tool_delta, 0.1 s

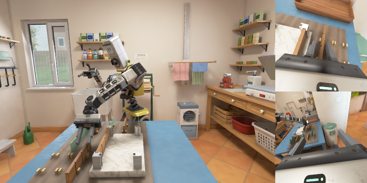R -464 81 1335, -7 17 -98, -100 0 7, 110. L -228 304 574, 0 60 -80, -100 0 0, 34. Base. Camera 403, 0 17 99, 100 2 0

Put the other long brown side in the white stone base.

R500500500500500500500 L500508513499500500500 B500500500
